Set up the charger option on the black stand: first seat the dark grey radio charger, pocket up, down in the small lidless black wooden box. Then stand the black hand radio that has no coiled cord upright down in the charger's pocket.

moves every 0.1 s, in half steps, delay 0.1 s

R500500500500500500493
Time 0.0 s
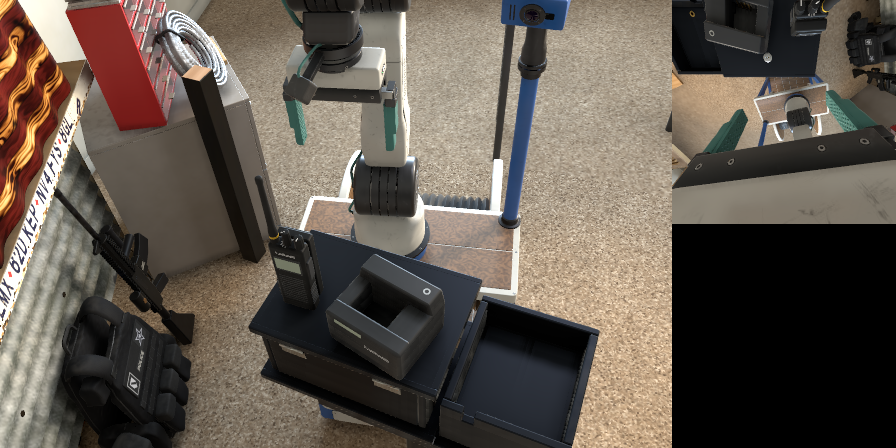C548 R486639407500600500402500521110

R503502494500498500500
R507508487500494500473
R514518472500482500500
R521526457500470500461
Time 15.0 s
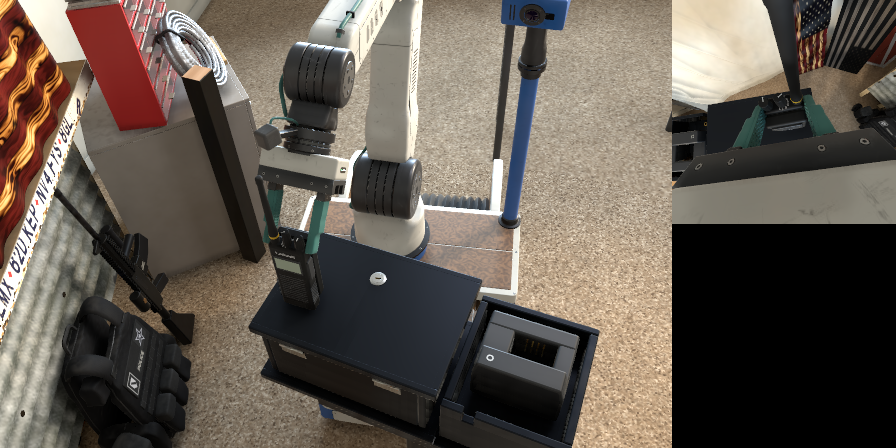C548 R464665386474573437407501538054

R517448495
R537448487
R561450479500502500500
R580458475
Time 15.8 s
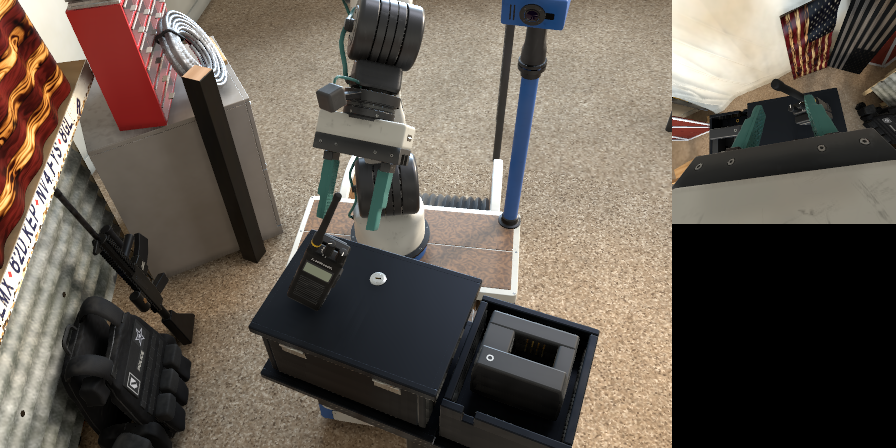C548 R488647378473573437408500540056

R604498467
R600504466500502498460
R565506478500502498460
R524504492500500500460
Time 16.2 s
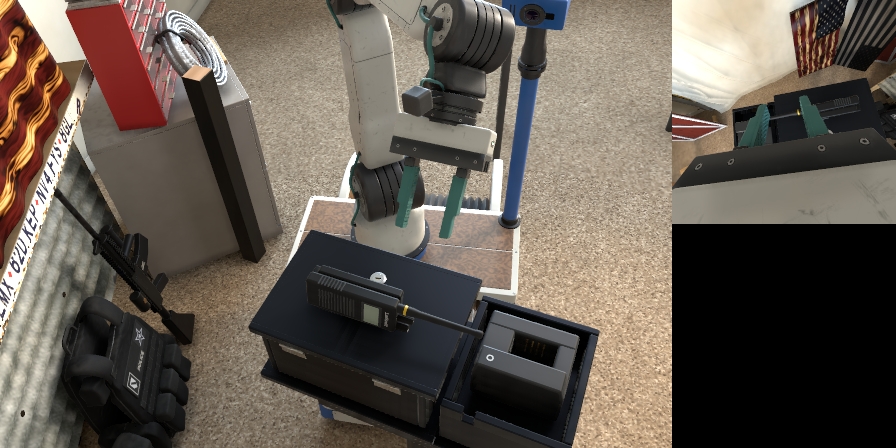C548 R511646371472573438409500541044

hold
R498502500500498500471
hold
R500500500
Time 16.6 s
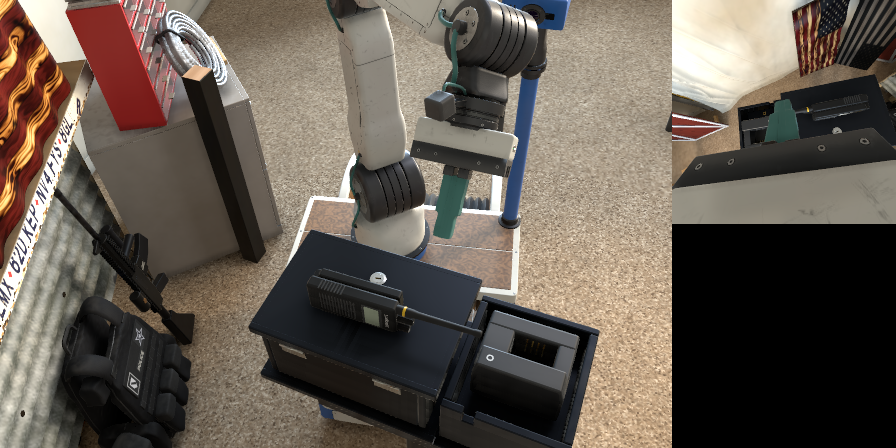C548 R514646370472573438409500541000

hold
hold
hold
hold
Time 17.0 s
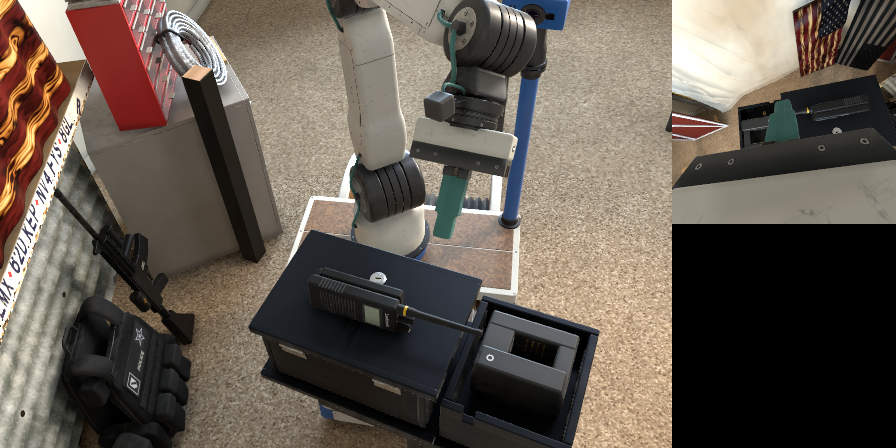C548 R514646370472573438409500541000

R498508502504496499510
R493516503511488496528
R489526504520476494500
R488536508530466492540
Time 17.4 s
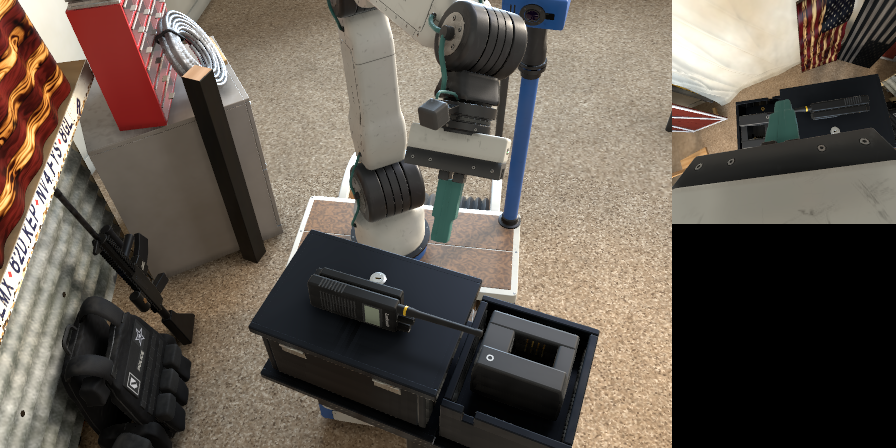C548 R513649370478577440406500535000

R488540510538458493540
R488538512542452494536
R486536511543450498500
R485534513544450502516
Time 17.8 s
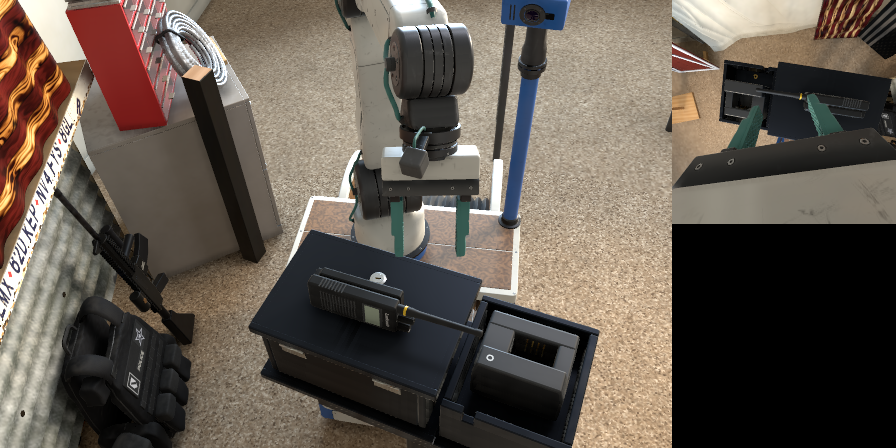C548 R510657373498592461400499502064

R483532513545450509500
R481530513542450512500
R477528512542450516500
R475526512541450520500
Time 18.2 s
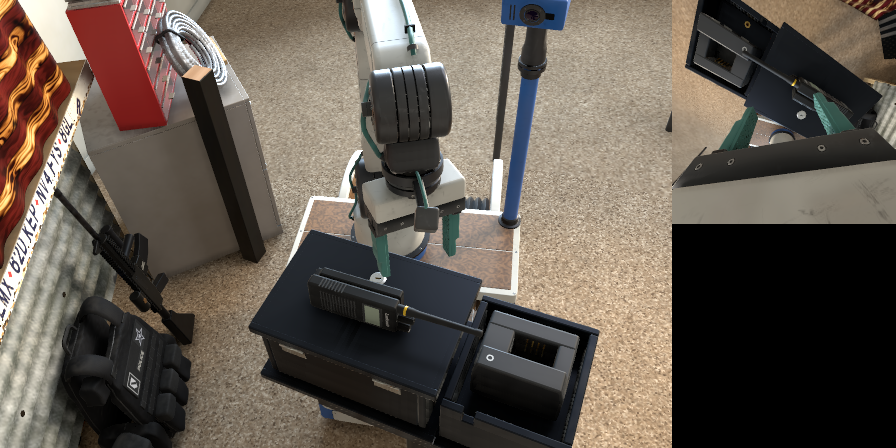C548 R506664375500600493407498463080

R473528511538452526500
R471528511535452529500
R468526508532450533500
R466526506530450534500
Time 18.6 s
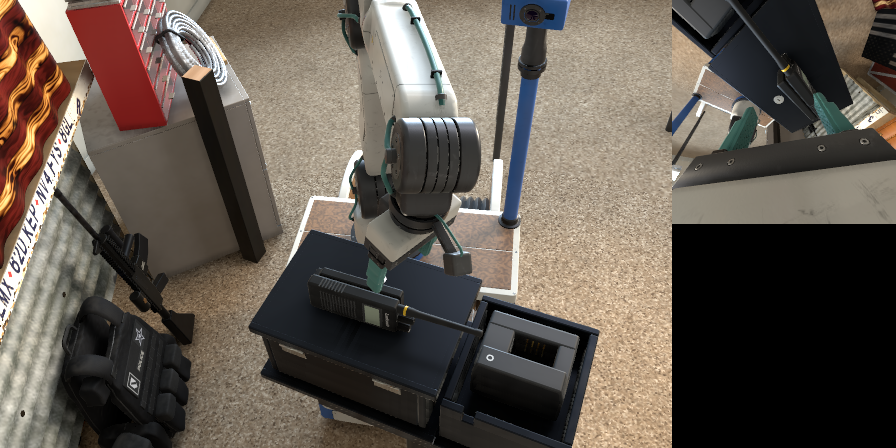C548 R500670378479596517428497431080

R465526503524456533500
R467524502519462530500
R475520501512472523500
R484514499506484513500
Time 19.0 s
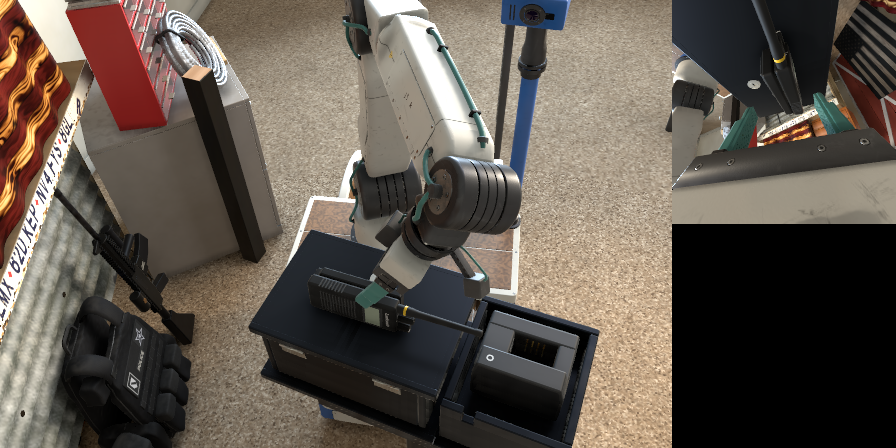C548 R492676378451584522455496411080

R492506500503494507500
hold
hold
R500508500
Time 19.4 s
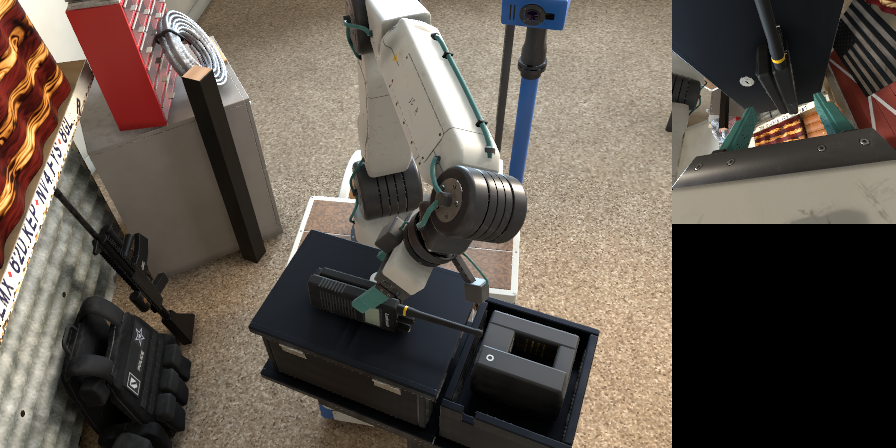C548 R491677378446582521459496409080

R500518500498500500493
R502532498
R502542500500500500490
R500544498
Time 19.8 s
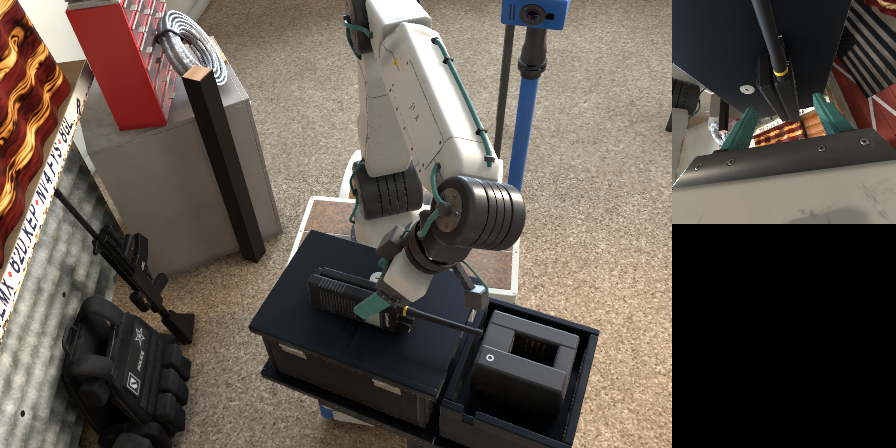C548 R491683378446582520459496409070

R500536500
R500528500
R500520500
R500512500
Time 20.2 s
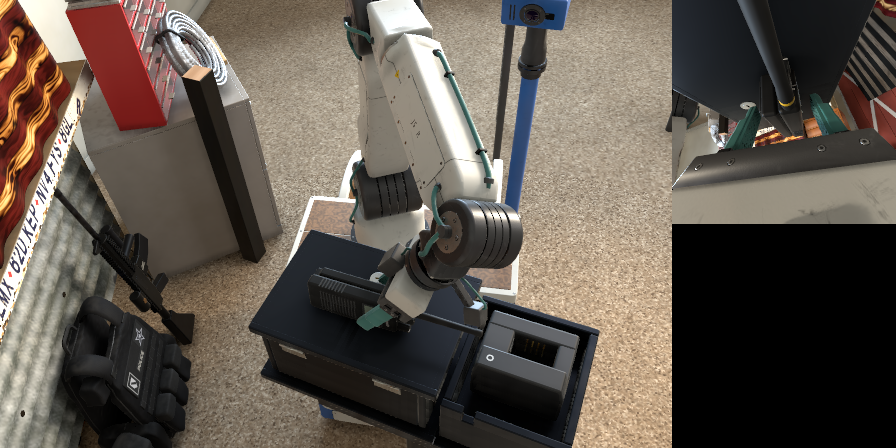C548 R491690378446582520459496409070

hold
hold
R500498500498500500460
R500498500498500500460
R500500500500500500460
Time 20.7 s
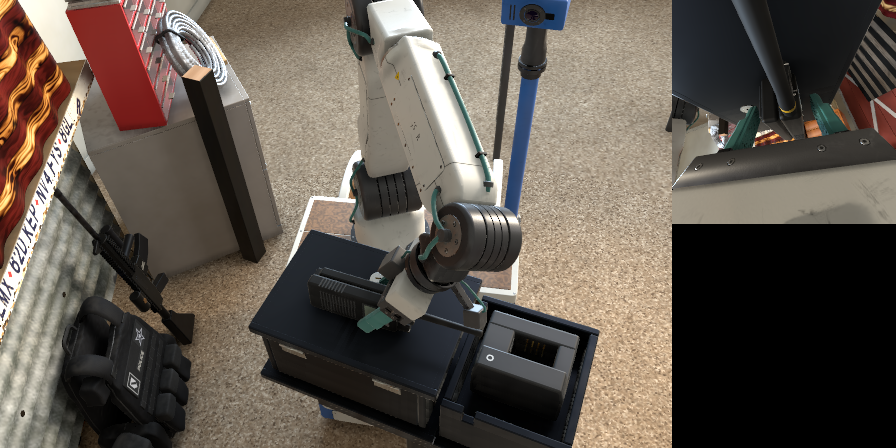C548 R491691378446582520459495409070

hold
R500500500500500500460
R500500500500498500460
R500498500500500500460
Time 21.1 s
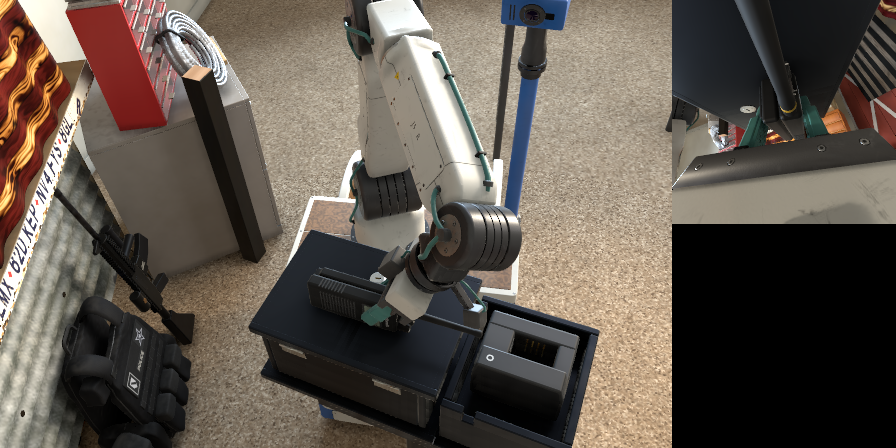C548 R491691378446582520459495409042

R500498500500500500460
hold
hold
hold
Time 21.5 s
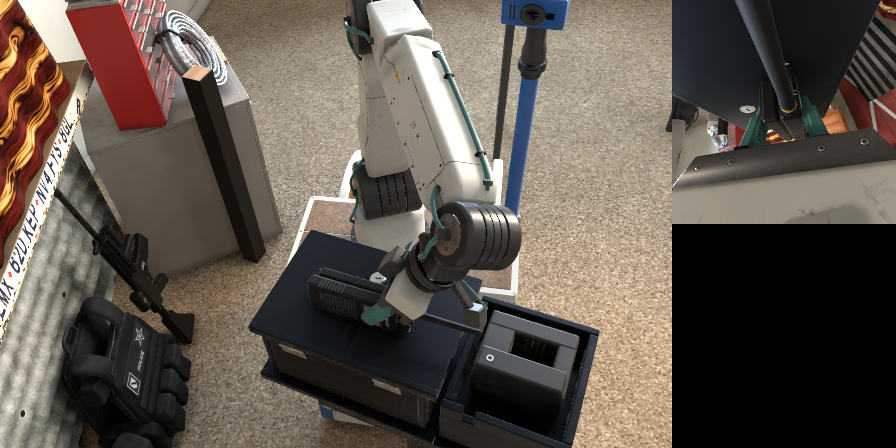C548 R491691378446582520459495409042

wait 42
R500490502
R502476500
R506458499498500498500
R513446496497500493500
R530434492494500487500
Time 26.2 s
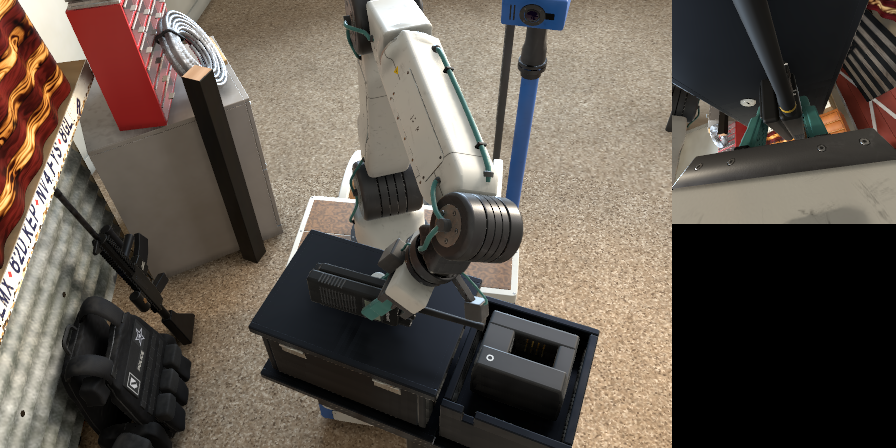C548 R492686378447583519459495409042

R550430483490500478500
R569428479486500467500
R580428475481500460500
R587432472479500451500
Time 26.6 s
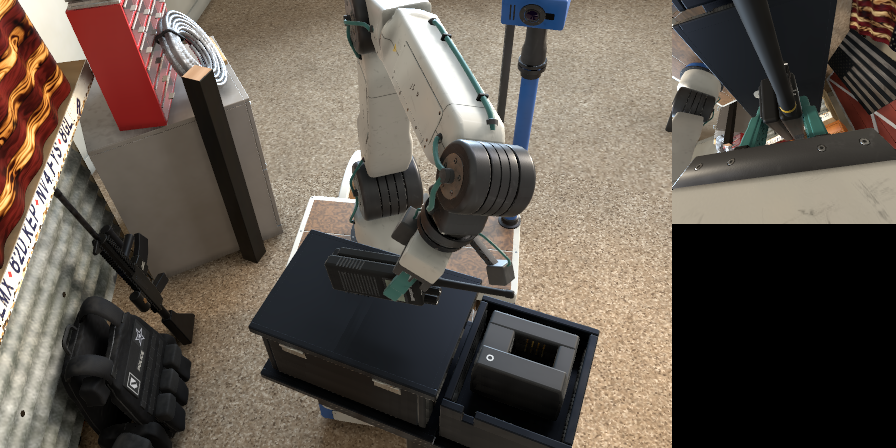C548 R502672375463592513459496409042

R589440472476498444500
R582450475475498442500
R576460478475500442500
R569472479473500440500
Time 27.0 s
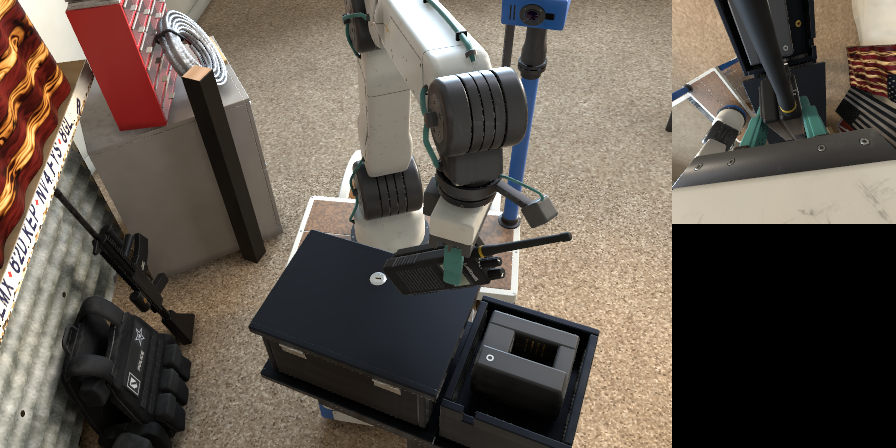C548 R521659369502600496458497409042

R565484482473500440500
R560496485475500442500
R558512485476500444500
R553528488477500451500
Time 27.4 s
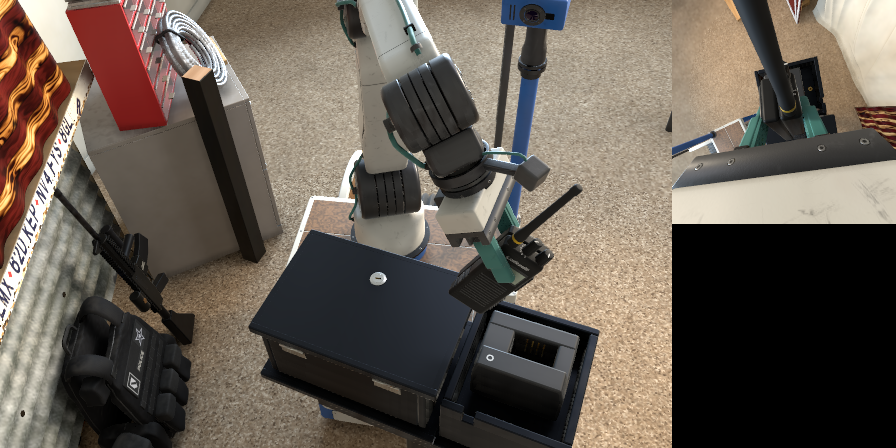C548 R536655365545586477457499410042

R547542489480500457500
R534548490484500466500
R522550494490502476500
R508540500494502487500
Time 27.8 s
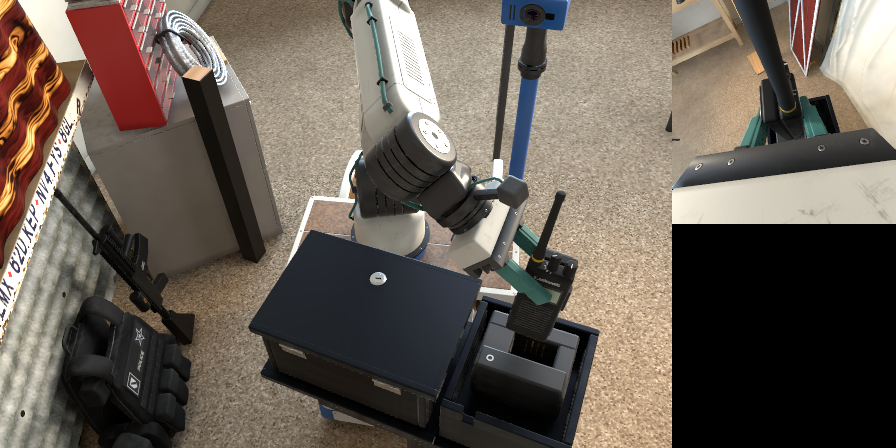C548 R547664362570563466458499409042

R500528500
R500514502
hold
hold
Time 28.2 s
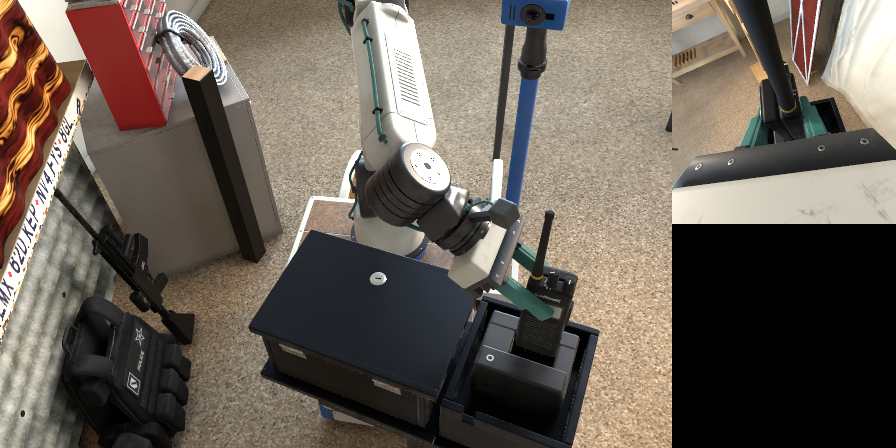C548 R548670362573558464457499410042

R498498500
hold
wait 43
R497508504498500498500
R497520506
